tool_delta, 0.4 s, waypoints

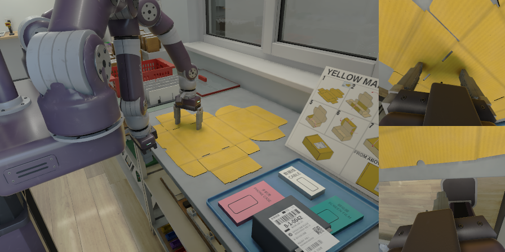R -174 519 739, 2 98 21, 56 17 -81, 0. L -38 526 985, -6 100 -5, 85 2 -53, 94. Base. Camera 1323, -3 48 88, 100 6 0

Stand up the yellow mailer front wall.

R500500500 L464480507502499500500 B500500500
